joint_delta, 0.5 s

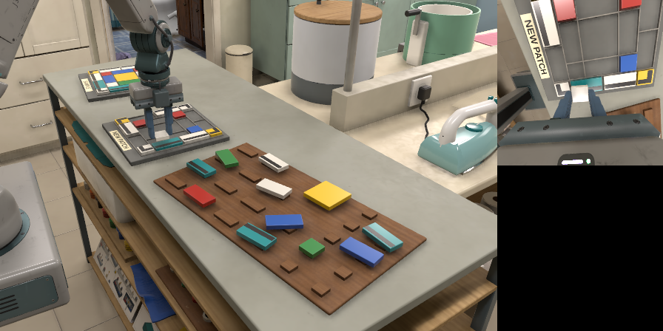R joints -24 33 11 111 -10 37 -46, 458 261 59, 0 0 -100, 100 -4 0, 31. Torso joints 534. Base. Camera 158 -732 561, 41 76 -51, 88 -48 0

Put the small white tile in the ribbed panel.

R461538506461485500514469 B500500500
